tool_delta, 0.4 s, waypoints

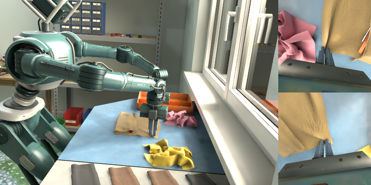R 86 483 1071, 1 100 1, 98 -1 -21, 7. L 118 484 1281, 1 100 0, -99 1 14, 4. Base. Camera 1242, 2 28 96, 100 -6 0

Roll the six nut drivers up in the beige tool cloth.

R500500500500500500509 L500500500500500500512 B500500500
